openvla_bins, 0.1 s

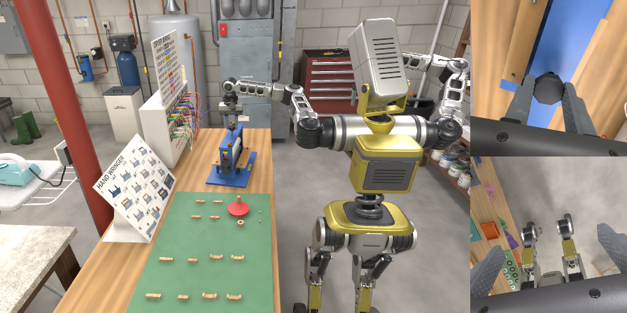R 594 -243 1307, 4 86 51, 100 1 -9, 110. L -15 -146 1425, 4 87 50, -99 -1 11, 32. Base. Camera 833, -4 -86 -50

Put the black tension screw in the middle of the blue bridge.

128 128 128 128 128 128 255 128 128 128 128 128 128 51 128 128 128
